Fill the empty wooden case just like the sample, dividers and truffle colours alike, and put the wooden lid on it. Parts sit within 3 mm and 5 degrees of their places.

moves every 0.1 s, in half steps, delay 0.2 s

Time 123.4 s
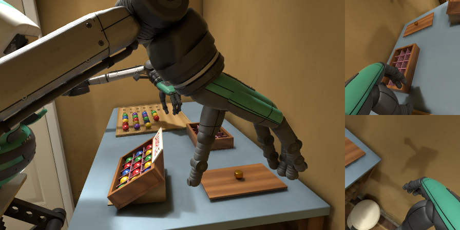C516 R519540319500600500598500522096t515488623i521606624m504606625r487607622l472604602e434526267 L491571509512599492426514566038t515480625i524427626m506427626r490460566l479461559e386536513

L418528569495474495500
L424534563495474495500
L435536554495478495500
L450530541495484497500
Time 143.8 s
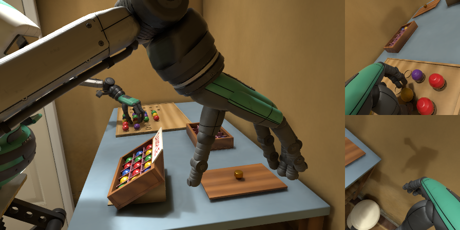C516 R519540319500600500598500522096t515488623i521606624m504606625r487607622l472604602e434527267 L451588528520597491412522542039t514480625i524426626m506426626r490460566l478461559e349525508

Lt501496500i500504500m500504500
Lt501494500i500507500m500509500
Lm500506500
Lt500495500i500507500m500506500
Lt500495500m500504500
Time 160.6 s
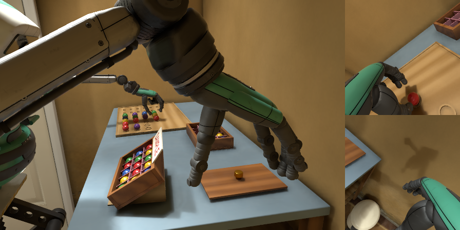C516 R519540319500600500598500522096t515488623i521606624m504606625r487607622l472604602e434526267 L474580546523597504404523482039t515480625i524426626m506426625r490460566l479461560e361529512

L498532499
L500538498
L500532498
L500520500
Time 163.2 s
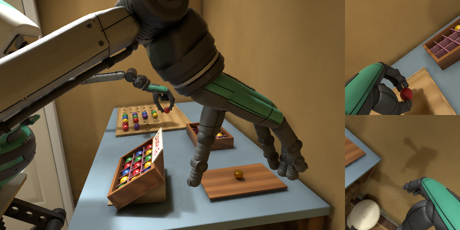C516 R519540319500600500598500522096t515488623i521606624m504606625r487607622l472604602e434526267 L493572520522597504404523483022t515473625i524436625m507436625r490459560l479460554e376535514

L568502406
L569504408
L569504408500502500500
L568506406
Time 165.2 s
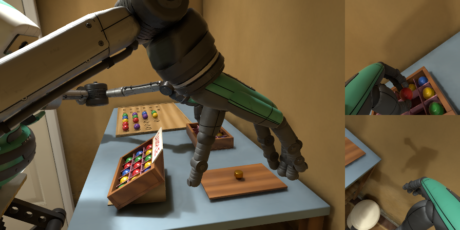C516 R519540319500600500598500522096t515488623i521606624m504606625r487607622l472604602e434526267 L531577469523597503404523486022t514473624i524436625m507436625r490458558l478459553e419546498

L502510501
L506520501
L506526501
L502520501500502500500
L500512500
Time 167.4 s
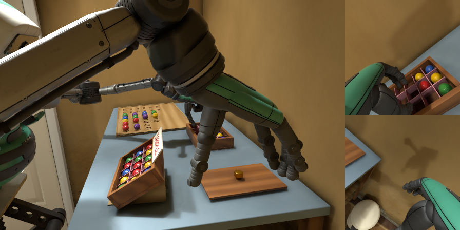C516 R519540319500600500598500522096t515488623i521606624m504606625r487607622l472604602e434526267 L519574482523597501403523495038t515480625i524427625m507427625r490460563l478460558e404543507

L413492586500518502500
L413494586500518500500r500499501l500501501
L413496586498516500500r500499501
L413498586498516500500
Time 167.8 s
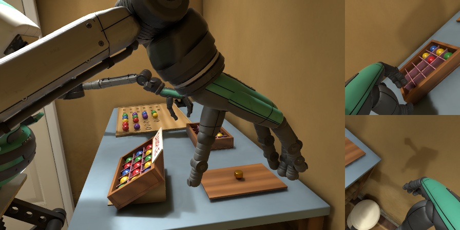C516 R519540319500600500598500522096t515488623i521606624m504606625r487607622l472604602e434527267 L502573499523597499403523507038t515480625i524427625m507427625r490460565l478460559e384539513

L414500588500518502500l501500500
L416502588500518500500
L416504588500516500500
L414508588500516502500
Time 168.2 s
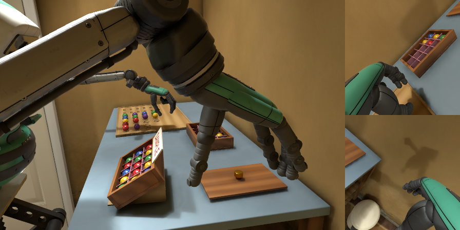C516 R519540319500600500598500522096t515488623i521606624m504606625r487607622l472604602e434527267 L484573516523597496404523518038t515480625i524427625m507427625r490460566l479461559e367532513

L413510586500518502500
L415512586498518500500
L415514586498516500500
L417514585500516500500
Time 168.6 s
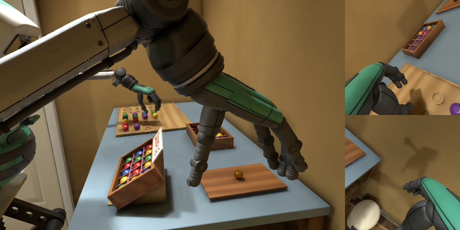C516 R519540319500600500598500522096t515488623i521606624m504606625r487607622l472604602e434527267 L467575533522597493407523529038t515480625i524427625m507427625r490460566l479461559e359528512

L422518580500516502500
L430522570500514502500
L447522554500510502500
L464518537502506500500
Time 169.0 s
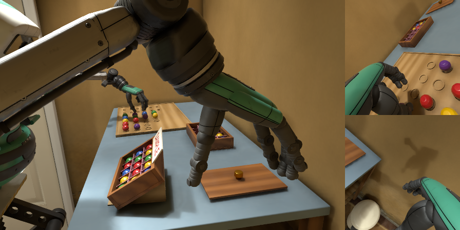C516 R519540319500600500598500522096t515488623i521606624m504606625r487607622l472604602e434527267 L451578549521597491411523539038t515480625i524427625m507427625r490460566l479461559e358528511

L482510519
L493504506500502502500
hold
hold
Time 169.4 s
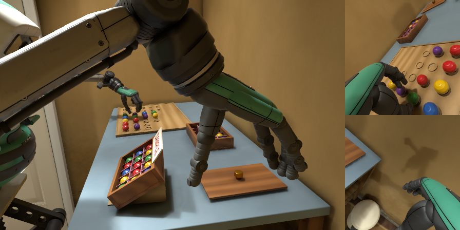C516 R519540319500600500598500522096t515488623i521606624m504606625r487607622l472604602e434527267 L446581554521597490412523541038t515480625i524427625m507427625r490460566l479461559e359529512

L502514500
L502528500
L500534500
L500530502
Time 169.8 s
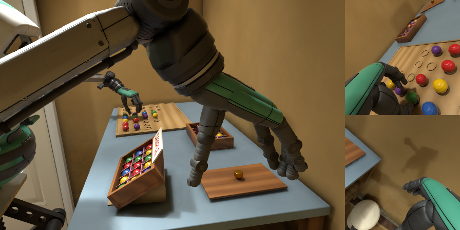C516 R519540319500600500598500522096t515488623i521606624m504606625r487607622l472604602e434527267 L446584554520597490412523542038t515480625i524427625m507427625r490460566l479461559e360529512

L500518500
hold
hold
hold
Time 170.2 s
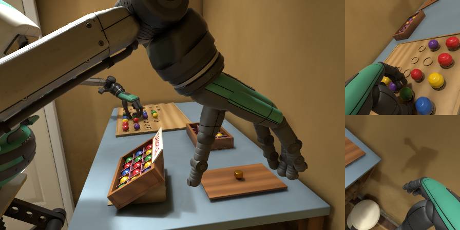C516 R519540319500600500598500522096t515488623i521606624m504606625r487607622l472604602e434527267 L446588554520597490412523542038t515480625i524427625m507427625r490460566l479461559e361530512

hold
Lt500496500i500503500m500503500
Lt500494500i500509500m500509500
Lt500494500i500505500m500505500
Lt500495500i499506500m500506500
Lt500495500i500504500m500504500
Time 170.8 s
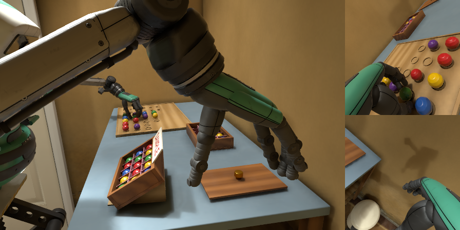C516 R519540319500600500598500522096t515488623i521606624m504606625r487607622l472604602e434527267 L446587554520597490412523542027t515475625i524433626m507433626r490460566l479461559e361530512

Lt500498499i500502499m499502499
Lt500494498i500502499m499503498r500500498l500500499
Lr500500497l500500497
L500498500t500493499i499503500m500504499
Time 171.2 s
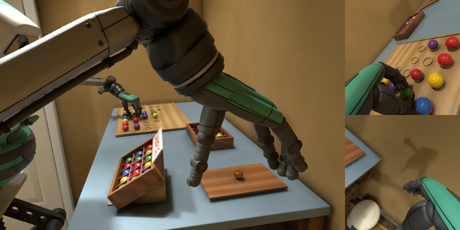C516 R519540319500600500598500522096t515488623i521606624m504606625r487607622l472604602e434527267 L446587554520597490412523542023t515473624i524436625m506434625r490459565l479461559e361530512

L500484500r500500497l501500497
L500466500r500500497
L501450498500498500500l500499498
L510442491500496500500t500495499i500502499m500503499r500499498l500499498
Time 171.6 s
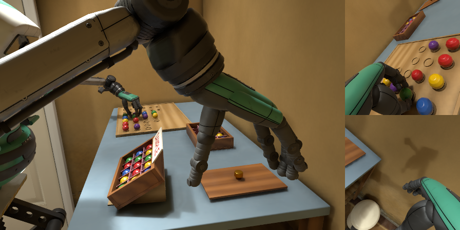C516 R519540319500600500598500522096t515488623i521606624m504606625r487607622l472604602e434527267 L446585554520597490412523542022t515472625i523436625m506435625r490460562l479461556e360529512

L536448469500490500500
L563462446500488500500
L582476431500486498500
L588484428500484498500
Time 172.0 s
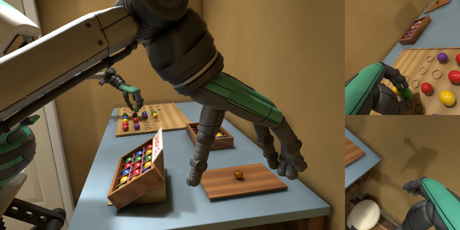C516 R519540319500600500598500522096t515488623i521606624m504606625r487607622l472604602e434527267 L453575548521597492410522537022t515472625i524436625m506435625r491459560l479460554e358527511

L588490428500484500500
L587490426500484500500t500494498r499499499
L589490426500484498500t500492498i499503500m500504499l500499499
L589492426500484498500r499499498
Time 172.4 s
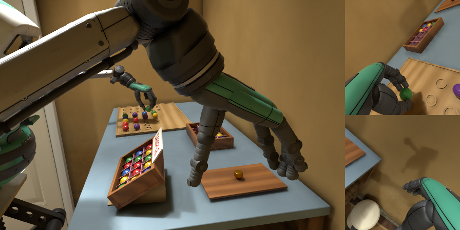C516 R519540319500600500598500522096t515488623i521606624m504606625r487607622l472604602e434527267 L471572534521598494406522526022t515472624i524436625m506435625r490459560l479460554e362529512

L589494426500484498500i499504499
L589496426500484500500l500500499e563524504
L590498428500484500500
L589498426500484498500
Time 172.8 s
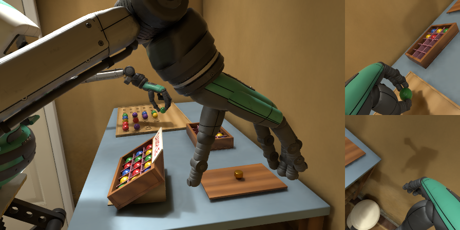C516 R519540319500600500598500522096t515488623i521606624m504606625r487607622l472604602e434526267 L489571519522597496404522516021t515472624i523436625m506435626r490458558l478459553e373535514

L587506426500484500500
L589506426500484500500
L590510428500482500500
L590510428500482500500e592512472
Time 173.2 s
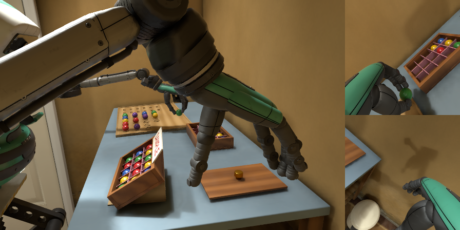C516 R519540319500600500598500522096t515488623i521606624m504606625r487607622l472604602e434526267 L508572504522597498403522505021t515472624i523436625m506435626r490458558l478459552e390540512

L588512428500484500500
L588512428502484500500
L581514434502484500500
L572516440500486500500
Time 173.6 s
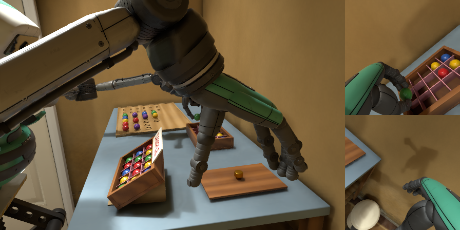C516 R519540319500600500598500522096t515488623i521606624m504606625r487607622l472604602e434527267 L526574490523597501403523494021t515472624i523436625m506435626r490458558l478459552e409542505

L555516456500490500500
L538514470502494500500
L518508488502496500500
L505504495t500494499i500503500
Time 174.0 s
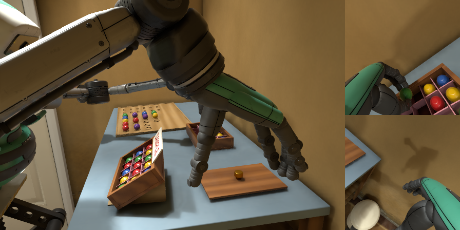C516 R519540319500600500598500522096t515488623i521606624m504606625r487607622l472604602e434526267 L538576480522597503403523487021t515472624i523436625m506435626r490458558l478459552e421544497

Lt500495499i500502500l501500501
Lr500500501
hold
Ll500501501
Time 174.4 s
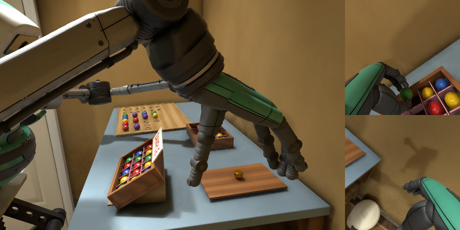C516 R519540319500600500598500522096t515488623i521606624m504606625r487607622l472604602e434526267 L539577480523597503404523487022t515472624i524436626m506435626r490458559l479459553e422544496

L500504502
L502514501
L504522501
L504524499
L502518500
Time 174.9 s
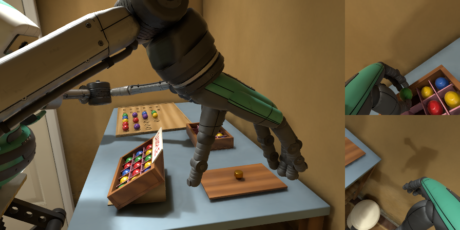C516 R519540319500600500598500522096t515488623i521606624m504606625r487607622l472604602e434527267 L540580480523597503404523487022t515472624i524436626m506435626r490458559l478460554e423545496

hold
L498500500
hold
hold
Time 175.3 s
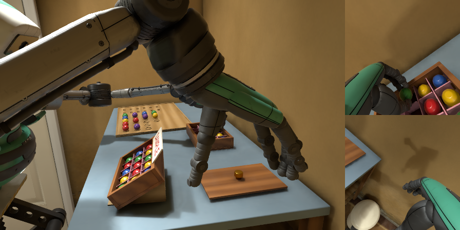C516 R519540319500600500598500522096t515488623i521606624m504606625r487607622l472604602e434527267 L540582480523597503404523487022t515472624i524436626m506435626r490458559l478460554e423546495

L500498500t500497499i500501499m500502499
Lt501500500i500501500m500501500
L500496500t500501500i500499500m500499500
Lt500501500i500498500m500498500
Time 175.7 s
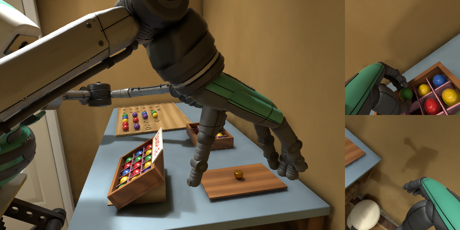C516 R519540319500600500598500522096t515488623i521606624m504606625r487607622l472604602e434527267 L540582480523597503404523487023t515473624i524436625m506435625r490458559l478460554e423546495

Lt500502500i500497500m500497500
L500496500t500503500i500496500m500497500
L500482500t500506500i500492500m500493500r500500502l500500502
L495468503l500500503
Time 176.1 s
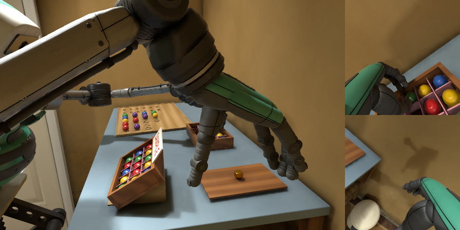C516 R519540319500600500598500522096t515488623i521606624m504606625r487607622l472604602e434527267 L540581480523597503404523487029t515476625i524432626m506431626r490458559l478460554e423546495

L477468526499500504500m500496500l500500503
L457476551498500509500t500501500r500500502
L441484573498498511500l501500502e451482538
L431488584497498513500r500500502e446480540
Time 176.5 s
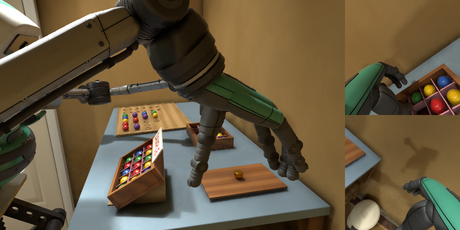C516 R519541319500600500598500522096t515488623i521606624m504606625r487607622l472604602e434527267 L536576485520598503403520486038t515480624i524427626m506426626r490458561l478460557e420544498

L428490589497498515500r500500502e445482538
L428490587497500515500r500500502l500500501
L428494587498498517500
L428494589497498515500r500501501l500501501
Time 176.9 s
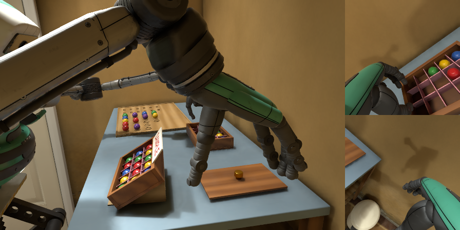C516 R519541319500600500598500522096t515488623i521606624m504606625r487607622l472604602e434527267 L521574502511599501402511485039t515480625i524426626m506426626r490458564l478460558e408540506

L426498589497498515500r500501501
L426500589497500515500
L428500589497498515500r500501501
L428504589497498515500l501500500
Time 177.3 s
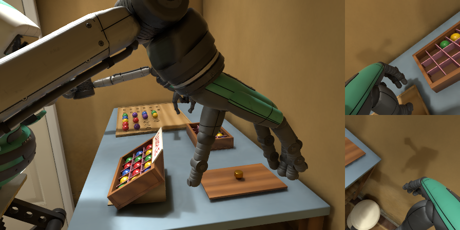C516 R519540319500600500598500522096t515488623i521606624m504606625r487607622l472604602e434527267 L506573519501600500401501484039t515480625i524426626m506426626r490459565l478461559e398539510

L428508589497498515500
L428510589497498515500e477486507
L428512589498498517500
L430514586499500515500
